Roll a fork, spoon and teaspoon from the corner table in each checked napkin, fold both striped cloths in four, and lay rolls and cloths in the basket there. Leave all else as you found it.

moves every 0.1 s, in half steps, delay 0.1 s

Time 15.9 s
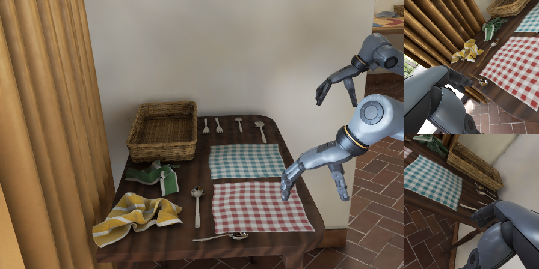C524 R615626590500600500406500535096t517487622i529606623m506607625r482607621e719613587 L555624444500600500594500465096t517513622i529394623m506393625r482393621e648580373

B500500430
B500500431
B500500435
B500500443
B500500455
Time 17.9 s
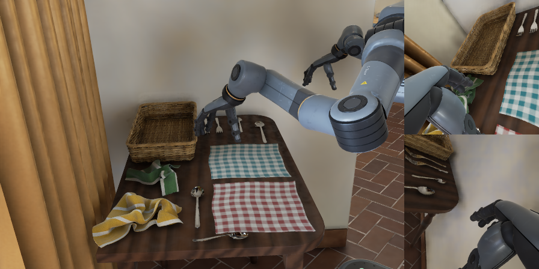C524 R612627644500600500423500564096t517487622i529606623m506607625r482607621e711613606 L507624526500600499577500436096t517513622i529394623m506393625r482393621e570580430

B500500508
B498500520
R499498498 L500500497 B499500533
B500500545
B501500554
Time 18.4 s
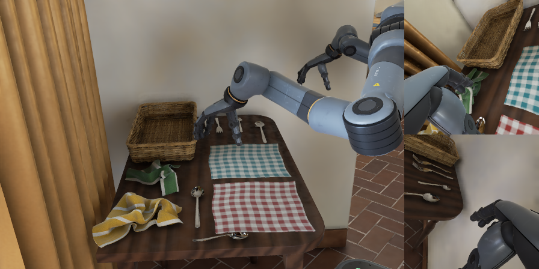C524 R604626640500600500419500558096t517487622i529606623m506607625r482607621e707613609 L508624515500600500581500442096t517513622i529394623m506393625r482393621e575580426

R499500498 L501500497 B501500562
B500500567
B499500573
R499500498 B500500576
B500500578
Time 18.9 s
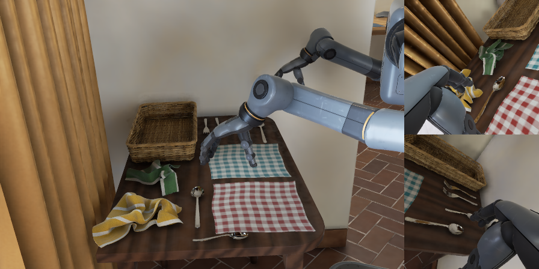C524 R576626624500600500407500536096t517487622i529606623m506607625r482607621e684613619 L515624479500600500593500464096t517513622i529394623m506393625r482393621e600580410

R498500501 B500500576
B500500573
B500500567
B500500560
B500500551
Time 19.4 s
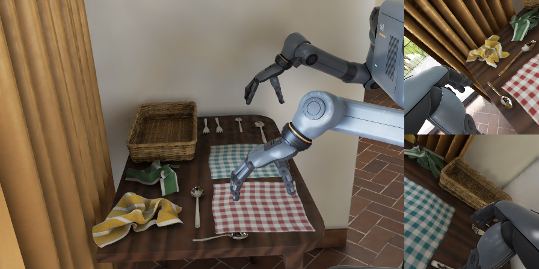C524 R551626599500600500400500510096t517487622i529606623m506607625r482607621e656613623 L531624442500600500600500490096t517513622i529394623m506393625r482393621e633580399

R500500502 B500500541
B500500530
R502500502 L498500502 B500500518
R502500504 L498500504
hold
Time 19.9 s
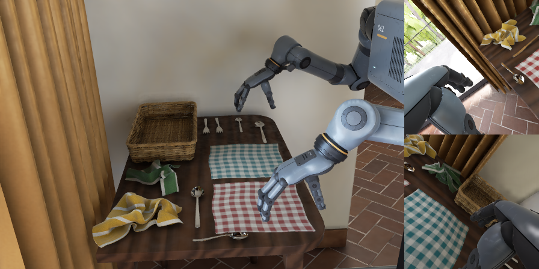C524 R542626586500600500400500497096t517487622i529606623m506607625r482607621e641613622 L542624428500600500600500503096t517513622i529394623m506393625r482393621e651580398

hold
hold
hold
hold
E495510
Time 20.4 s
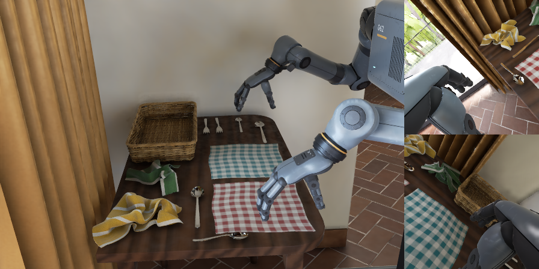C524 R542626586500600500400500498096t517487622i529606623m506607625r482607621e642613623 L541624429500600500600500502096t517513622i529394623m506393625r482393621e651580398

E484533
E472559
E467571
E472559
hold
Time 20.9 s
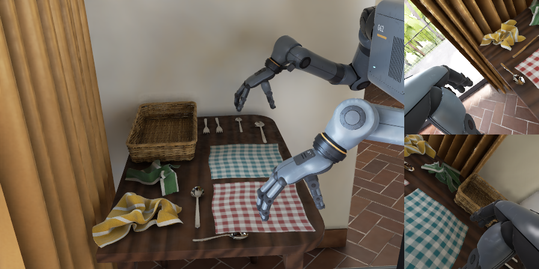C524 R542626586500600500400500498096t517487622i529606623m506607625r482607621e642613622 L541624429500600500600500502096t517513622i529394623m506393625r482393621e651580398

hold
hold
hold
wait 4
Rr501492501
Rr503463497
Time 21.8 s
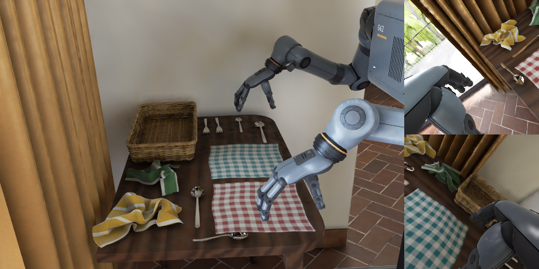C524 R542626586500600500400500498096t517487622i529606623m506607625r482606621e642613622 L541624429500600500600500503096t517513622i529394623m506393625r482393621e651580398

Rr505438472
Rr504448451
Rr501475456
Rr500495477
hold
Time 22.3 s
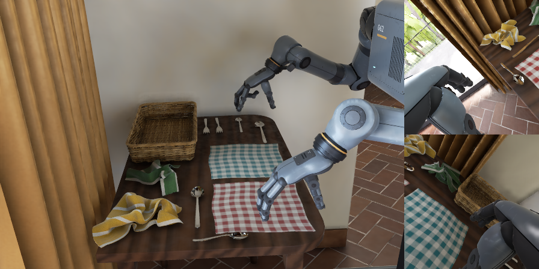C524 R542626586500600500400500498096t517487622i529606623m506607625r487540574e642613622 L541624429500600500600500503096t517513622i529394623m506393625r482393621e651580398

Rr500500495
hold
Lr501508501
Rr500500499 Lr503537497
Lr505562472
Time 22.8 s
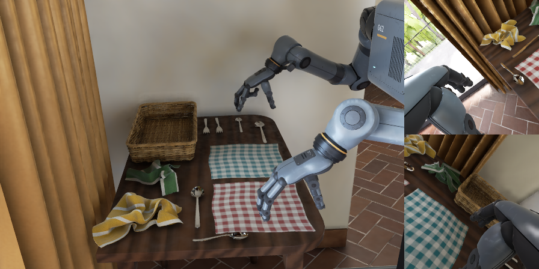C524 R542626586500600500400500498096t517487622i529606623m506607625r487540567e642613622 L541624429500600500600500502096t517513622i529394623m506393625r483399622e651580398

Lr504553453
Lr501525453
Lr500505474
Lr500500491
Lr500500497
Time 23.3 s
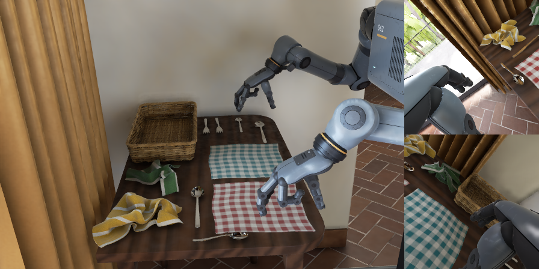C524 R542626586500600500400500498096t517487622i529606623m506607625r487540567e642613622 L541624429500600500600500502096t517513622i529394623m506393625r487460569e651580398

R504502514t500505502i499495501m500494500 L484500520t500495501i499505501m500506500
R510504537t500511502i499489501m500489500 L456502553t500489502i499511501m500511500
R514508553t500511502i499488501m500488500 L438504574t500486502i499512501m500512500
R515512557t500511500i499488500m500488500 L435504580t500489501i499512500m500512500
R514514555t500510500i499489500m500488500 L437506580i499511500m500512500
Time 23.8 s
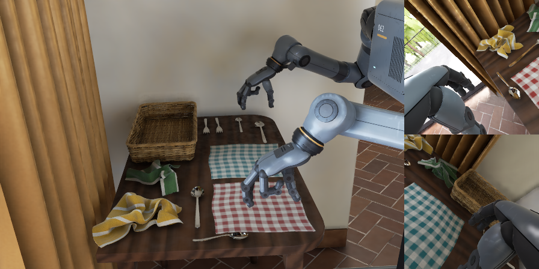C524 R545627595500600500400500497080t517498624i528594625m506595625r487540567e647611623 L532625440500600500600500503079t517502624i528406625m506405625r487460567e638583397

R514516551t500509500i499489500m500488500 L440510575i499511500m500512500
R514518547t500511500i499489500m500488500 L444512571t500496498i499511500m500512500
R513520545t500510500i499489500m500488500 L446514569t500492499i499511500m500512500
R511522541t500509500i499489500m500488500 L448518569t500490500i499511500m500512500
R508526537t500509500i499494500m500495500 L449520566t500488500i499506500m500505500
